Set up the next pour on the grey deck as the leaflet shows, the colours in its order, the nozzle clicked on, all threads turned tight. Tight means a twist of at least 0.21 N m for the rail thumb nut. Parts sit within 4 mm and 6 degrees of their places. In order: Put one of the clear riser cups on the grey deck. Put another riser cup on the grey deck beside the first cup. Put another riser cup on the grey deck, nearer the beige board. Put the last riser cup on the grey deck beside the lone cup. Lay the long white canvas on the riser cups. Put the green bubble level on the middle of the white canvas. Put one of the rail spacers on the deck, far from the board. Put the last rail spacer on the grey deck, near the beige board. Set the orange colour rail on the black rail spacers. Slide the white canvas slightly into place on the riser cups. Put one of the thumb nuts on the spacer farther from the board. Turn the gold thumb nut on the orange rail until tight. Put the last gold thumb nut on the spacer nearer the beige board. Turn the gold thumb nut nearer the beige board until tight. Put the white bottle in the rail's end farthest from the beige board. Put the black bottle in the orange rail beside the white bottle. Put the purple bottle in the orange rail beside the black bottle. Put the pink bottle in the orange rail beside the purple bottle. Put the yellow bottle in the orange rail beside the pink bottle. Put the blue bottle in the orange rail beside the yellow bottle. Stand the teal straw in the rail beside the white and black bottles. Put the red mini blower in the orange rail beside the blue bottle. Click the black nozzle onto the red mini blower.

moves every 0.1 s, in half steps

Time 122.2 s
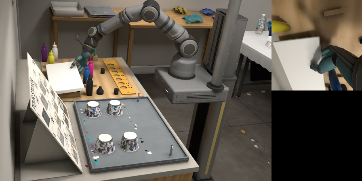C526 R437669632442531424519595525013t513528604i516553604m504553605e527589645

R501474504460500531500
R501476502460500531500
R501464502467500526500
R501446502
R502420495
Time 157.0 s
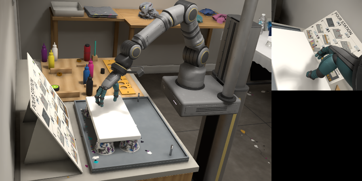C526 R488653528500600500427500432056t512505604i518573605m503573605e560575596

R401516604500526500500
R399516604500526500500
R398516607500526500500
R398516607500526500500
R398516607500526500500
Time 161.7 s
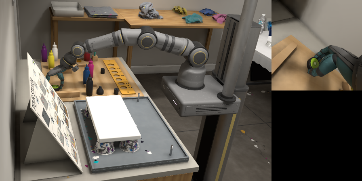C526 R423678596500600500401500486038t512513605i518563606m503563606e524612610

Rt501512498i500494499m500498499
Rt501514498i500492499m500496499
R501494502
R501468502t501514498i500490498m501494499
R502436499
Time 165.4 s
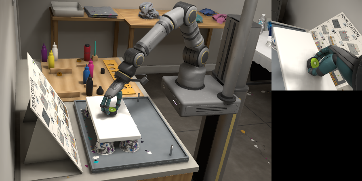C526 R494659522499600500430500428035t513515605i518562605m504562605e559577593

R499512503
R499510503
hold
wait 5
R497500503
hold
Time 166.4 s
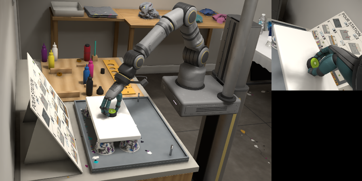C526 R494661522499600500430500428035t513515605i518562605m504562605e559577592

hold
hold
hold
Rt501507499i499496499m500497499
Rt499500500i500499500m500499500
Rt500499500i500501500m500501500
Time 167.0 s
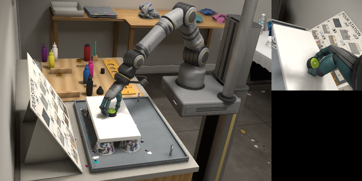C526 R494661522499600500430500428037t513513605i518563605m504563606e559577592

Rt500499500i500502500m500502500
Rt500498500i500502500m500503500
Rt500498500i500503500m500503500
Rt500494500i500507500m500507500
Rt500495500i500506500
hold
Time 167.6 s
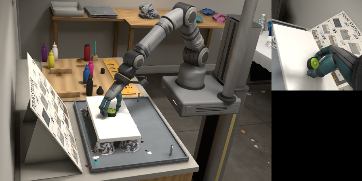C526 R494661522499600500430500428050t513508605i518570605m504570606e559577592

Rt500499500
Ri499500500
hold
R499482503
R498452505
R484432524500504500500
R463430553500510500500
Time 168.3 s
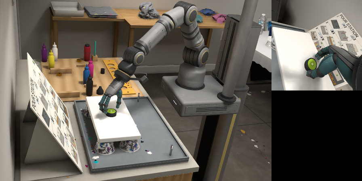C526 R493656522499600500430499428052t513507605i517571605m504571605e560576594

R442446587502516499500
R427466610500520500500e499484537
R424482624500522500500
R425492631500522500500
R429494636500522500500
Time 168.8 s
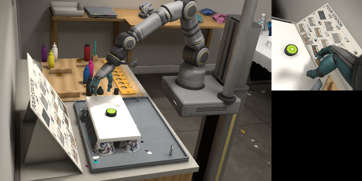C526 R481649542499600501422499437052t513507605i517571605m504571605e560573601

R434496638499520498500
R441496639500520500500
R446496642500518500500
R451496644500518500500
R459496645500518500500
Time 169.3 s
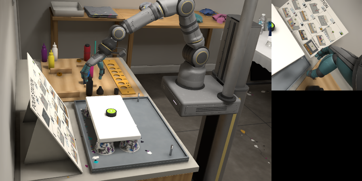C526 R469648569499600500414499448052t513507605i517571605m504571605e558571610

R466496647500518500500
R471496649500518500500
R478496651500518500500
R484498650500518500500
R492498649500518500500
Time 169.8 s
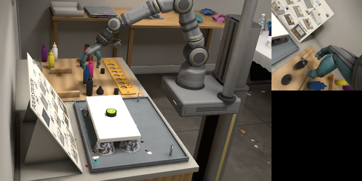C526 R464648597499600500409499459052t513507605i517571605m504571605e558570618

R499498651501518497500
R506496650501518497500
R512496650500520500500
R520496649500520500500
R526496649500520500500
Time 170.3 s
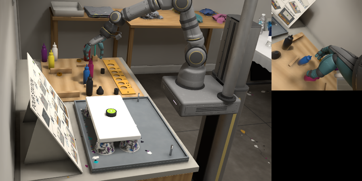C526 R465647626499600500404499471052t513507605i517571605m504571605e560569625

R534502646500520500500
R536514641500522500500
R537544621500520500500
R529580590500516500500
R520602557
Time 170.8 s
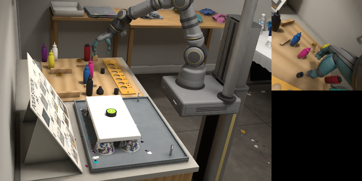C526 R471652652499600500401499483052t513507605i517571605m504571605e561570631

R512602530
R505578513502502499500
R501546504
hold
hold
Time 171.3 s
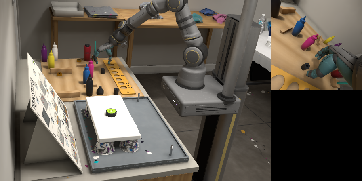C526 R473666655500600500401500485052t513507605i517571605m504571605e556573635

hold
R500500500
hold
R500508500t500504500i500495500m500495500
R502522499
R504534499499500498500t500504500i500495500m500495500
R503540497t500504500i500496500m500495500
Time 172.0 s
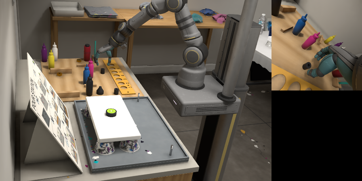C526 R473669656500600501401500485044t513510605i517566605m504567606e555574636

R501542497t500504500
R499542498t500504500
R500536500t500504500i500497500m500498500
Rt500501500i500499500m499500500
Rt500501500
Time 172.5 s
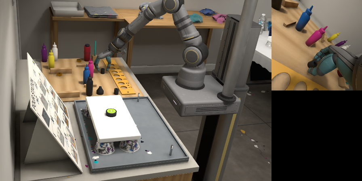C526 R473676655500600500401500485035t513516605i517562605m504562606e552576640

Rm500501500
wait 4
R499500498
hold
hold
hold
Rt500503500i500497500m500497500
Rt500506500i500495500m500494500
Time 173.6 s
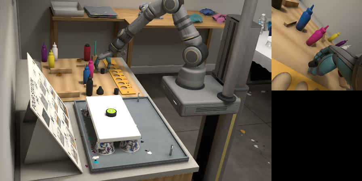C526 R473676655500600500401500485032t513517605i517561605m504562606e552577640

hold
Rt500505500i500495500m500494500
Rt500505500i500495500m500494500
Rt499505500i500495500m500494500
Rt499505500i500495500m500494500
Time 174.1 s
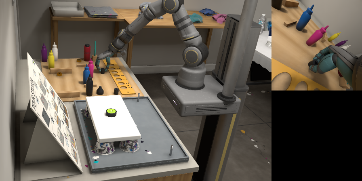C526 R473676655500600500401500485017t513524605i517554606m504553606e552577640

Rt500500499i500499500m500494500
Rt500505499i500497499m500498499
Rt501511497i500495498m500498498
Rt501515496i500493498m500498498
Rm500497498
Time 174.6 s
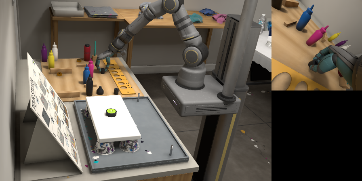C526 R473677655500600500401500485015t513526604i518553605m503552605e552577640

R500494500i500492497m500495498
R500470500i500491497
R499438498
R499400496t501513496
R494374491i499491497
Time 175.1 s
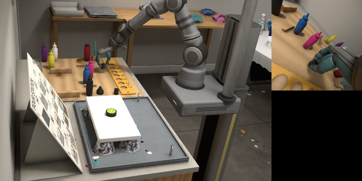C526 R473667655500600500401500485014t513526604i518553605m503551605e555574637

R488362475500498500500
R482368453500496500500t502514495
R470394419500494500500
R466428391500492500500
R463462368499490498500
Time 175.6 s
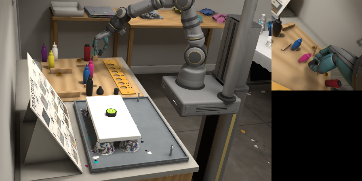C526 R469646642500600500402500482014t513526604i518553605m503551605e562569628

R465482357500490500500
R469494351498490501500
R477500348498492501500
R484502345498492501500
R493502346500492500500
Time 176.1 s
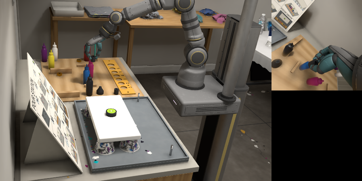C526 R464645613500600500403500476014t513526604i518553605m503551605e561569621

R504500346500492500500
R513500347500492500500
R521500347498494501500
R527502350498494501500
R534500351498494501500
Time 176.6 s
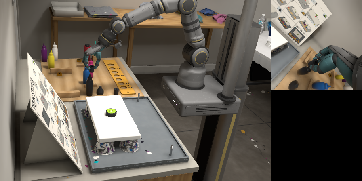C526 R467645583500600500404500472014t513526604i518553605m503551605e562569613

R541500353500494500500
R550500355500494500500
R557500357500494500500
R566502362498494501500
R572502366498494501500
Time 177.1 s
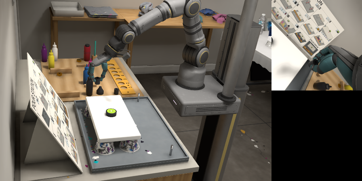C526 R477645555500600500405500468014t513526604i518553605m503551605e564570605

R580500370500494500500
R586500374500494500500
R592500378500494500500
R597500382500494500500
R602500387500492500500e536508460
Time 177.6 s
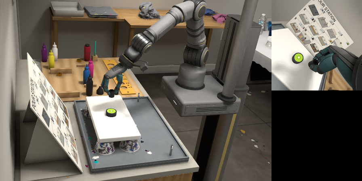C526 R494645531500600500407500464014t513526604i518553605m503551605e569571597

R606500392500492500500
R612500398500492500500
R616500401500492500500
R620500405497492499500
R622502411499492498500
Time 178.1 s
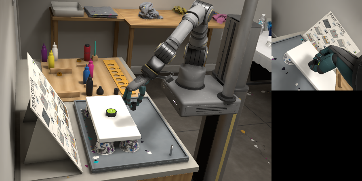C526 R517646511500600500409500459014t513526604i518553605m503551605e576573590

R625502414499490498500
R628502417500490500500
R629502419498488501500
R628506421498488501500
R617526430500488500500t502513496i499490497m501495498
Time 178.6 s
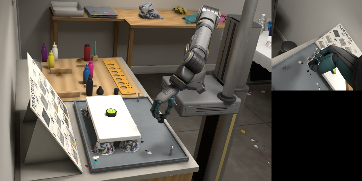C526 R542646495500600500412500453014t513526604i518553605m503551605e583576583

R600550443500490500500
R567570463500492500500
R538576481
R512558493
hold
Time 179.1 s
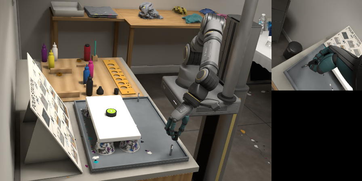C526 R553658488499600500414500449014t514526604i518553605m504551605e587582576

hold
R499502503
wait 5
R497498503
hold
hold
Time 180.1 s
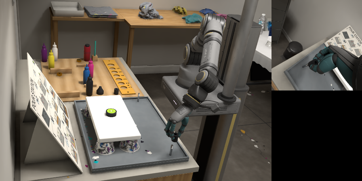C526 R553659488500600500414500449014t514526604i518553605m504551605e587582576

hold
hold
R495498498496500501500t500513496
R492498497494500502500
hold
hold
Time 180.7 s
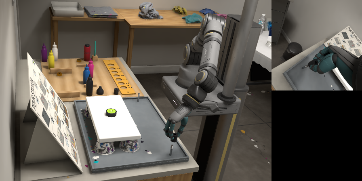C526 R552659488499600498414498449014t513526604i518553605m504551605e587582576

R496498500498500501500
R496498501
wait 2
R498504501
R498508501
R497514499
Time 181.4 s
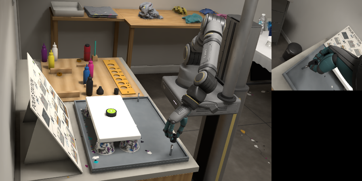C526 R551660488498600497414497449014t513526604i518553605m504551605e587582576

R498518501
R498522501
R499526503
R499530503
R499536503
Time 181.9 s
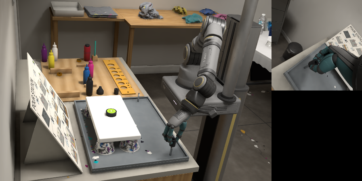C526 R551665488498600497414497449014t513526604i518553605m504551605e588584574

R496540501
R496542501
R498540501
R499540503
R499532503
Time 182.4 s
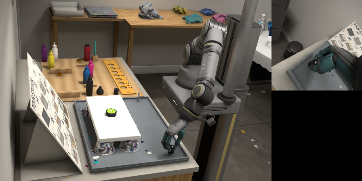C526 R551673488498600497414497449014t513526604i518553605m504551605e588587571

R499522503
hold
R498504501
hold
R498500501
hold
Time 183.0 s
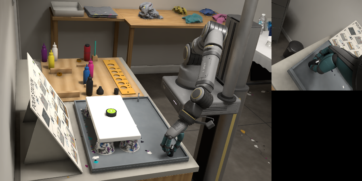C526 R551675488498600497414497449014t513526604i518553605m504551605e589588570

hold
Rt501507498i500495498m500498499
Rt500501500i500499500m500499500
Rt500499500i500501500m500501500
Rt500499500i500502500m500502500
Rt500498500i500502500m500503500
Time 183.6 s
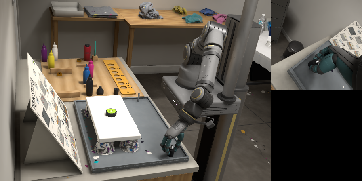C526 R551675488498600497414497449018t513523604i518555605m504553605e589588570

Rt500498500i500503500m500503500
Rt500492500i500508500m500510500
Rt500493500i500507500
hold
hold
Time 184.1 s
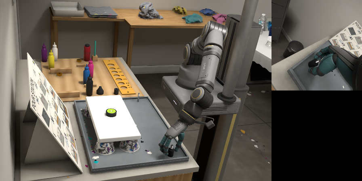C526 R551675488498600497414497449035t513516604i518563605m504563605e589588570

hold
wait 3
R497480503
R495450504
R477426518500492500500
R449416540500482500500
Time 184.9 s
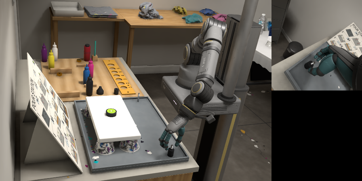C526 R550668488498600497415497448035t513516604i518563605m504563605e588586573

R418426565502470499500
R397442582502462499500
R385454590502458499500
R380462593502456499500
R381464592500456500500
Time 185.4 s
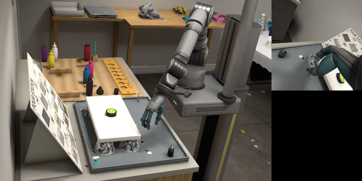C526 R530658504500600498431498428035t513516604i518563605m504563605e576574587

R386466588500458500500
R408472571501466502500
R439480546501478502500
hold
hold
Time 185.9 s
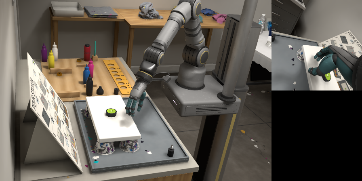C526 R516654514499600498445498417035t513516604i518563605m504563605e565572599

hold
R499500503
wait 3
R499500503
R499502503
hold
hold
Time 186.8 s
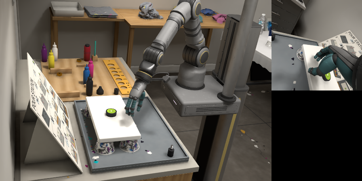C526 R516654515499600498445498416035t513516604i518563605m504563605e564572599

hold
R501498502
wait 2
B497494500
B491483500
B484469500
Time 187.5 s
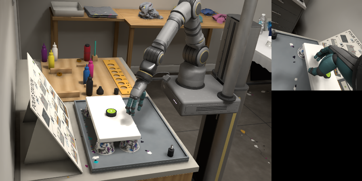C526 R517654519499600499445499416035t513516604i518563605m504563605e565572602

B479458500
B474449500
B471443501
B469440501
B470441501
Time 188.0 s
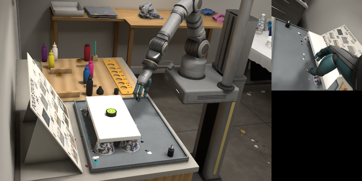C526 R524654549499600498445498416035t513516604i518563605m504563605e571572630

R498500501 B471444500
B475451500
B479460500
B486471500
B492484500
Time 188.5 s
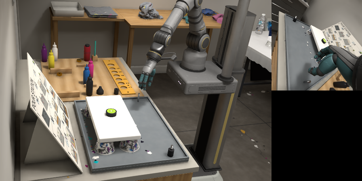C526 R528654572499600498445498416035t513516604i518563605m504563605e576572654

hold
hold
hold
hold
R494500507500498500500
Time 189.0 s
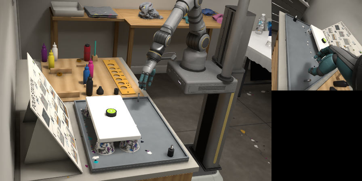C526 R528654571499600498445498416035t513516604i518563605m504563605e576572656

R475504523500490500500
R449510544502480499500
R419516568502470499500
R403518581502462499500
R393520589499458498500
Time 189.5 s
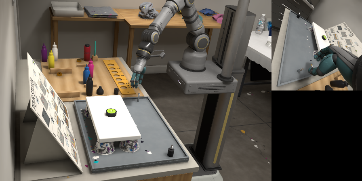C526 R517657581500600500459500409035t513516604i518563605m504563605e567574662

R392520590499458498500
R390520593500458500500
R395524589500460500500
R417536574500466500500
R444548550500476500500
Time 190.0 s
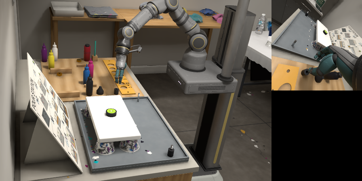C526 R498662597500600500485500401035t513516604i518563605m504563605e550584675

R472542526
R487526511
hold
R499502503
hold
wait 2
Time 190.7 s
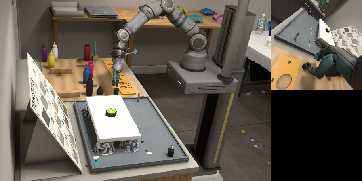C526 R495666599500600500488500401035t513516604i518563605m504563605e546589677

hold
R500498500
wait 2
R500518500
R502540499
R503556501
R501558502
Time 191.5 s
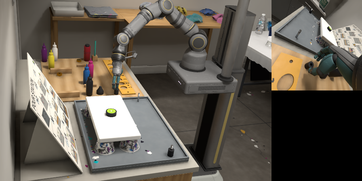C526 R495672599500600500488500401035t513516604i518563605m504563605e545591676

R501542502
hold
hold
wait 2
Rt500503500i500497500m500497500
Rt500506500i500495500m500495500
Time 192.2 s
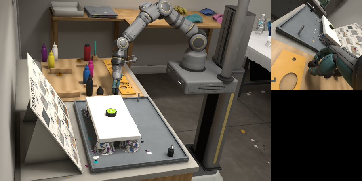C526 R495676599500600500488500401034t513516604i518563605m504563605e543593676

Ri500495500m500495500
Rt500505500i500495500m500495500
Rt500504500i500495500m500495500
Rt500504500i500495500m500495500
Rt500504500i500495500m500495500
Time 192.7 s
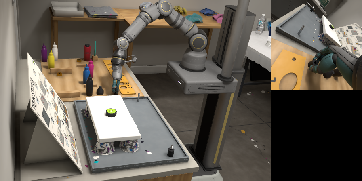C526 R495676599500600500488500401019t513524605i518555605m504555605e543593676

Rt500499500m500495500
Rt500501499i500498499m500499499
Rt500507498i500496499m500499499
Rt501514496i500494498m500498498
Rt501515496i499492498m500496499
